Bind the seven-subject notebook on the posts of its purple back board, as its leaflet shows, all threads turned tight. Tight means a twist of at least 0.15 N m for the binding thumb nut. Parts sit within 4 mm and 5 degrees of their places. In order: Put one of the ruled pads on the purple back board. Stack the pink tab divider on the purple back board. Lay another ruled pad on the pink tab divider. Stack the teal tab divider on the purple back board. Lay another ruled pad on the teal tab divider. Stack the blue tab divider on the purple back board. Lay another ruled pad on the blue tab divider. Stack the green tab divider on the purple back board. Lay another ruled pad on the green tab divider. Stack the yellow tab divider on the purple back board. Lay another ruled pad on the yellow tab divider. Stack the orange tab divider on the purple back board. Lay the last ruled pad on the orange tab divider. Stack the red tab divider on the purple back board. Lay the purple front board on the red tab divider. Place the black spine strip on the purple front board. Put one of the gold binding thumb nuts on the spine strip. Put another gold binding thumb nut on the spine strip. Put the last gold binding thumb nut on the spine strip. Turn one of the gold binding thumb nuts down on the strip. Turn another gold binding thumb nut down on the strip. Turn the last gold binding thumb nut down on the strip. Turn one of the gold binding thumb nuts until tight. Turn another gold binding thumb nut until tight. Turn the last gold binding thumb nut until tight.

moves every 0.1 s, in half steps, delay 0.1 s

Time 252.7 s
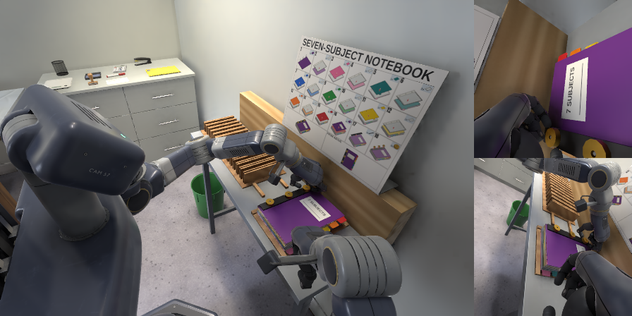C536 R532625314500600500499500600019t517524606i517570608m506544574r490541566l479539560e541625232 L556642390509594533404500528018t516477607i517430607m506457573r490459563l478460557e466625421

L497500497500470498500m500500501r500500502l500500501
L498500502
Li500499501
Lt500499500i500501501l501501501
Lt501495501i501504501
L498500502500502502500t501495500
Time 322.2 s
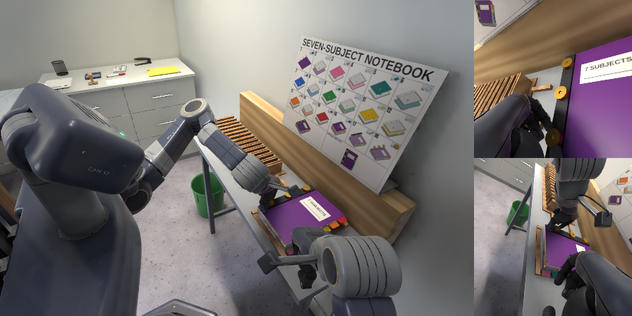C536 R532625314500600500499500600019t517524606i517570608m506544574r490541566l479539560e541625232 L524643373500600500452500412010t517472606i518438607m507456573r490459565l479460558e469589415

L500498500500506500500t501486494i502515493m500500497r500500497
L500498500500518500500i503515493m500500497r500500497l501500498
L500500500500542500500i503515492m500500497r500500497l500500498e465502529
L500500500500574500500m500500497r500500497l500500498e441528550
L500500500500594500500e430568562
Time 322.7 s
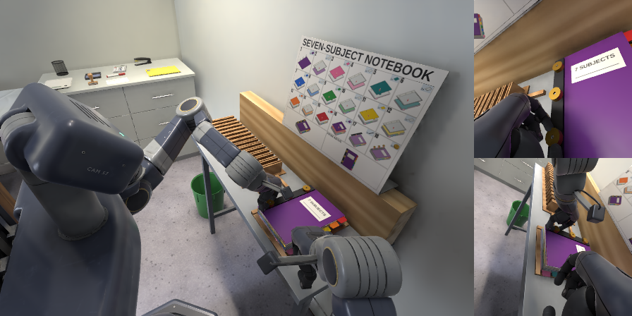C536 R532625314500600500499500600019t517524606i517570608m506544574r490541566l479539560e541625232 L524643373499600500433500426009t517471607i518437608m507456568r490460561l479460555e465589418

L500500500498600500500m500500497r500499497l500499498
L500500498498598500500
L498500498500596500500m500500497r500499498l500499498e438562531
L498500498500596500500
L498500498500596500500m500499498r500499498l500499498
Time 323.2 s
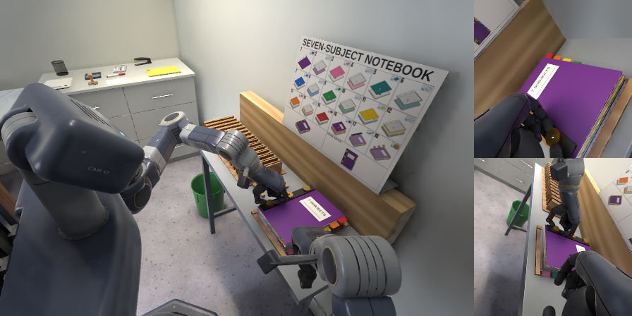C536 R532625314500600500499500600019t517524606i517570608m506544574r490541566l479539560e541625232 L525643373499600501402499519009t517471607i518437608m507456563r490459557l478458552e445610432

L497500497498596500500
L497500497498598500500e527546490
L497500497500600500500
L495500497500602500500
L495500497500602500500e566494472
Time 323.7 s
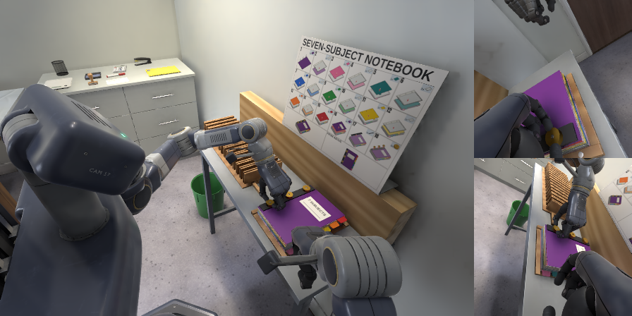C536 R532625314500600500499500600019t517524606i517570608m506544574r490541566l479539560e541625232 L525643373500600500448500586009t517471607i518437608m507455562r490458556l478458550e450621430

L495500497502602500500
L492500498502586500500e568482464
L494500499500546500500
hold
hold
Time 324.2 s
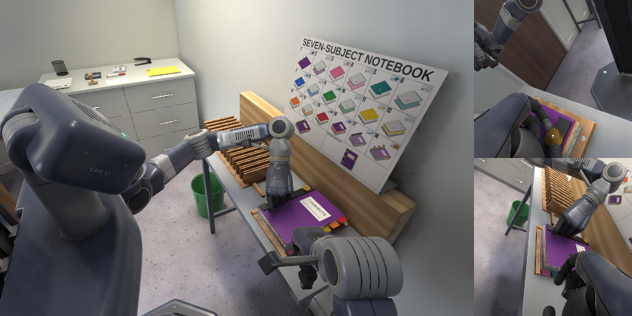C536 R532625314500600500499500600019t517524606i517570608m506544574r490541566l479539560e541625232 L525643372501600499514501599009t517471607i518437608m507455562r490458556l478458550e466619422

L494500501
hold
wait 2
L498498500500500500500
hold
hold
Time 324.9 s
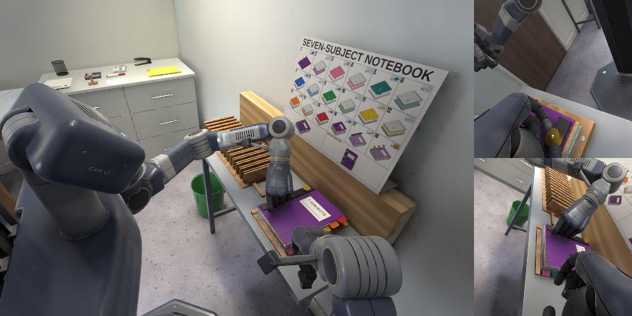C536 R532625314500600500499500600019t517524606i517570608m506544574r490541566l479539560e541625232 L525643372501600499514501599009t517471607i518437608m507455562r490458556l478458550e466619422

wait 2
L496500499t501493497i502509496
L494500501502500500500t500499500i500501500
Lt500501500i500499500
Lt500503501i499497500
Lt500504500i500496500
Lt500506499i499493499m500501502r500501502l500501501
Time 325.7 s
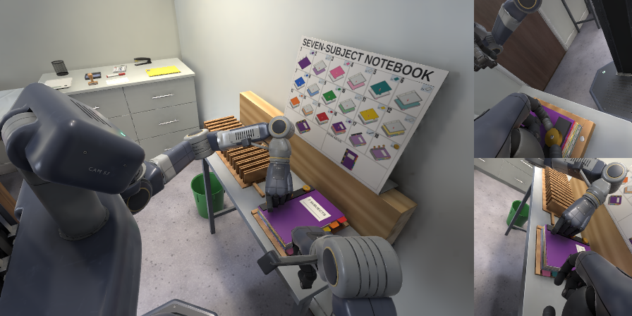C536 R532625314500600500499500600019t517524606i517570608m506544574r490541566l479539560e541625232 L525643372500600500514500599012t517472607i518436608m507455562r490458556l478458550e466619422

Lt500505499m500501506r500501504l500501503
Lt500501499i499495499r500502508l500501505
Li500499500m500500506l500501503
L498498500i500501500m500500506l501503504
L498494500500494500500r500500502l501502503
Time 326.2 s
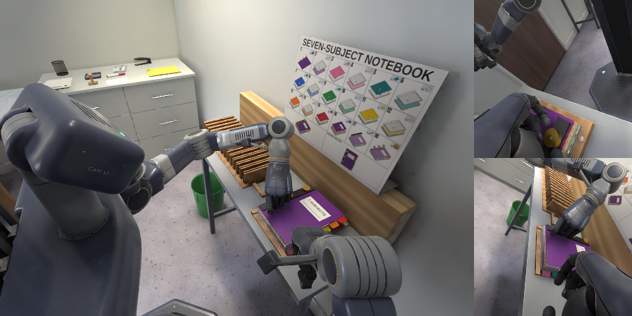C536 R532625314500600500499500600019t517524606i517570608m506544574r490541566l479539560e541625232 L525643372500600500514500599019t517477606i517428607m507456570r491460563l478459555e466619422

L498486500500484500500m500500503r500500502l501501503
L500478502500468500500
L503474503500448500500l500500502e469488520
L509478506500430500500m500500501e453484526
L514488509500416500500e449486525
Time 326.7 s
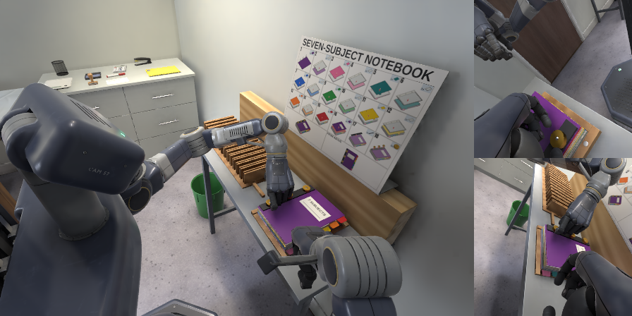C536 R532625314500600500499500600019t517524606i517570608m506544574r490541566l479539560e541625232 L526638373500600500482500598018t517476606i517430607m507456574r491460566l479461559e458616427

L518494512500410500500e447480525
L518498512500408498500
L520498511500406498500
L520498511498406500500
L518498510498408500500e491434496
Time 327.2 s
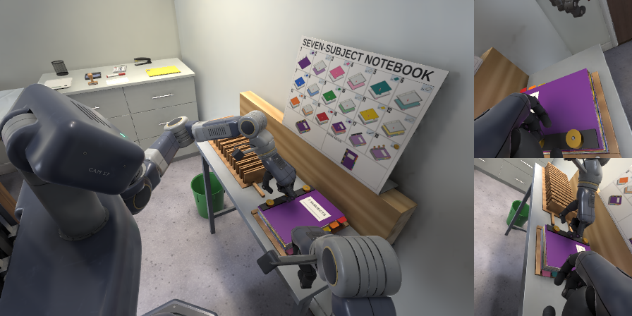C536 R532625314500600500499500600019t517524606i517570608m506544574r490541566l479539560e541625232 L531637376500600501413499549018t517476606i517430607m507456574r491460566l479461560e447607431

L518500510500408500500e511432486
L519500508500406498500e540458478
L519500508500406498500
L519500508500406500500
L517502508500410500500e571458449
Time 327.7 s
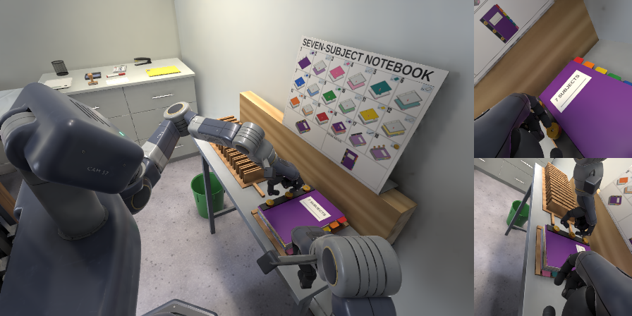C536 R532625314500600500499500600019t517524606i517570608m506544574r490541566l479539560e541625232 L537637380500600500407500464018t517476606i517430607m507456574r491460566l479461560e458593424

L513508507500420500500e564472451
L505516503502438500500e552490461
L500520500502456500500e540500470
L498516500500470500500e527504481
L498512502500482500500
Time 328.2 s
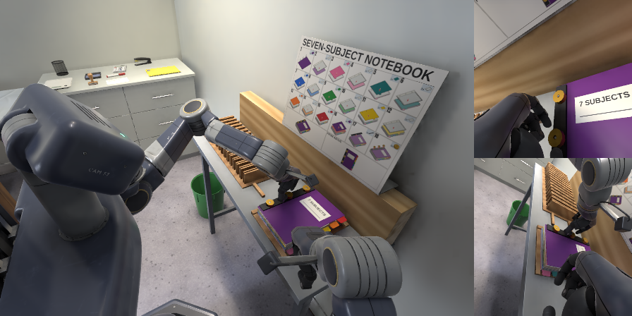C536 R532625314500600500499500600019t517524606i517570608m506544574r490541566l479539560e541625232 L539641381500600500442500419018t517476606i517430607m507456574r491460566l479461560e469590415

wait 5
L498498500
hold
hold
L500498500t500497500i500503500
Lt501495500i501505500
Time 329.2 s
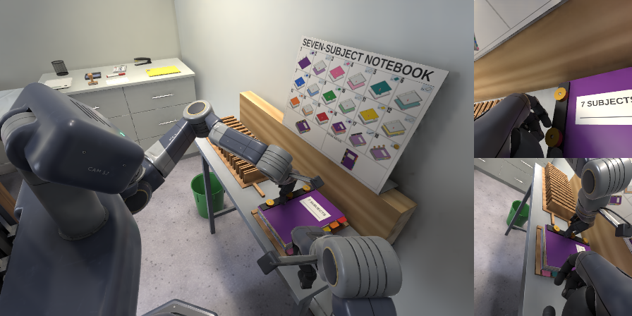C536 R532625314500600500499500600019t517524606i517570608m506544574r490541566l479539560e541625232 L539642381500600500449500414018t517476606i517430607m507456574r491460566l479461560e471590414

L500500500500502500500
L498500500500504500500i500505500
L498498500500506500500t500503500i500504500
L500498502500510500500i500504500
L500500502500526500500t500499499i500502499
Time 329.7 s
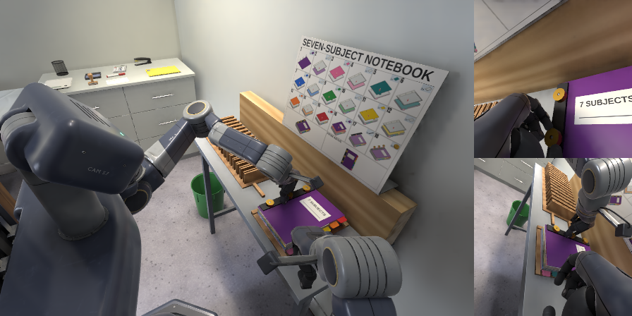C536 R532625314500600500499500600019t517524606i517570608m506544574r490541566l479539560e541625232 L540642381500600500446500416011t517473606i518436608m507456574r491460566l479461560e471590415

L498500500500546500500t500492497i501506496m500500497r500499498l500499498
L498498500498574500500t501486495i502511494r500500497l501500497e443518544
L498498500498596500500t501487495i502512494m500500497l501500497
L500498500500600500500t501486494i502514493m500500497r500500497l501499497e434546548
L500498500500596498500t501486494i503515493m500500497r500500497l501500498
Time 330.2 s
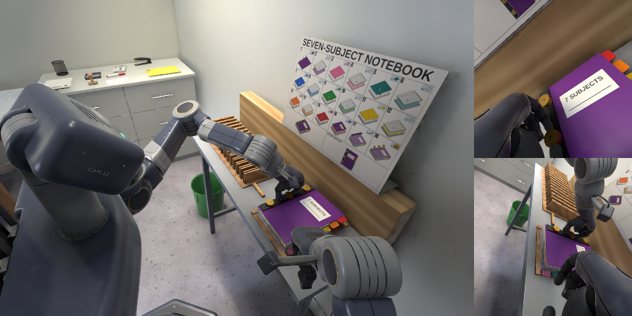C536 R532625314500600500499500600019t517524606i517570608m506544574r490541566l479539560e541625232 L540642381499600500406499466009t518471606i518437607m507456571r491460563l479461557e455598426

L500498500498594498500m500500497l500500498
L500500500498592500500m500500497r499500497l500500498
Re500500500 L500500498500592500500e510554500
L500500498500592498500m500500497r500499497l500499498
L498500498500596500500
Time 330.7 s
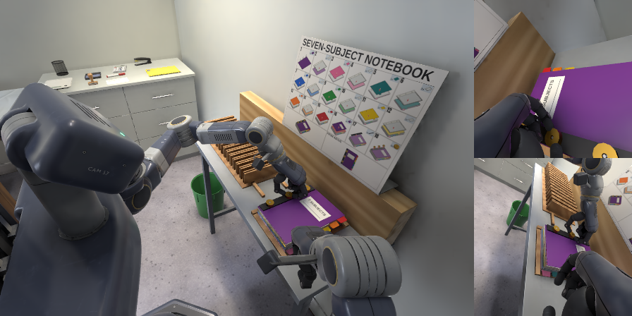C536 R532625314500600500499500600019t517524606i517570608m506544574r490541566l479539560e541625231 L540642381499600500414499552009t518471607i519437608m507456567r490460559l479460553e454613429

L498500498500602500500m500500497l500499498e562520469
L498500498500606500500m500499498r499499499
L498500498500608500500
L497500497500602500500e584480437
L497500497500564498500r500498499l500499500
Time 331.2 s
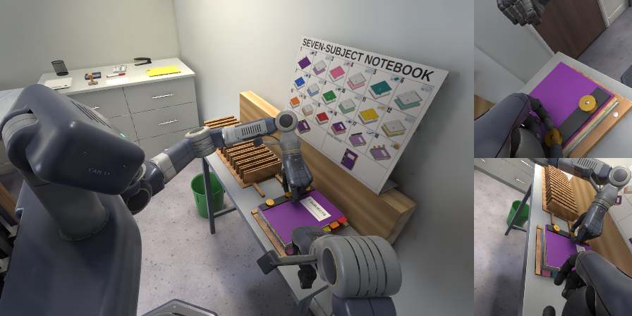C536 R532625314500600500499500600019t517524606i517570608m506544574r490541566l479539560e541625232 L541642380500600500486500599009t518471607i519437608m507455563r490459557l478459551e470616420

hold
hold
hold
Lt500489495i501512494
L498500502502498500500t500496498i500504498
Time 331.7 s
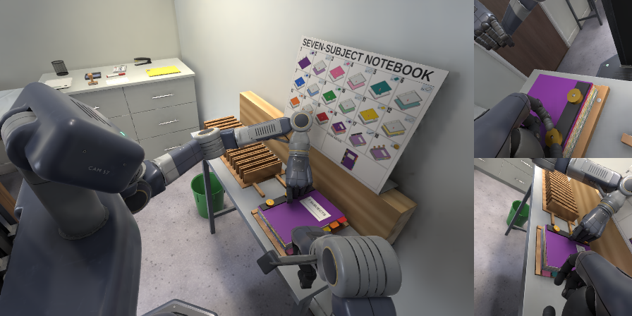C536 R532625314500600500499500600019t517524606i517570608m506544574r490541566l479539560e541625231 L541642380500600500514500599009t518471607i519437608m507455563r490457556l478458551e476613415

L498500502502492500500t500501500i500499500
L498500500500480500500t500503500i500498500
L498500502500448500500t500504501i500497500
L499500504500414500500t500505501i500496500e431516552
L497498503500400500500t499504500i499495500m500501505r500502503l501502503
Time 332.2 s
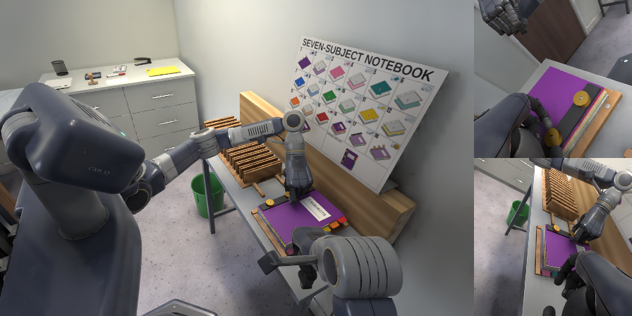C536 R532625314500600500499500600019t517524606i517570608m506544574r490541566l479539560e541625231 L541642380500600501475499597015t518475608i518434608m507455563r490457556l478458551e467616422

L496498501500398498500t499502499m500502507r500502506l500501503e424494544
L498498502498400498500m500502507r500501504l501502505
L498498502498404498500i499499499m500500506r500500502l500501503
L498498500500408498500r500500502e464446512
L496498499500410500500l500500502
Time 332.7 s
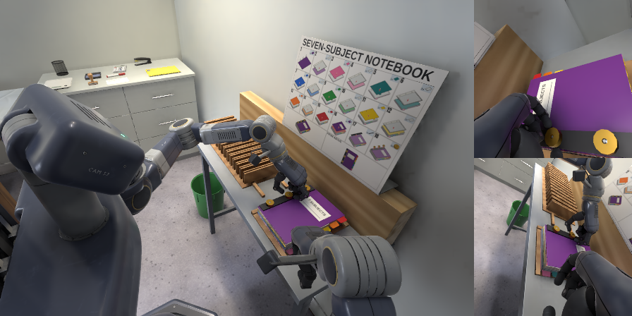C536 R532625314500600500499500600019t517524606i517570608m506544574r490541566l479539560e541625232 L540642381500600501407499537018t517477607i517430608m507457573r490459561l478460556e451608429

L496498499498410500500m499500501r500500502e506448491
L498500500498408500500r500500502e530472484
L498500500500406500500m500500501r500500502l500500502
L498500500500402500500r500500502
L496498499500398500500e574456445
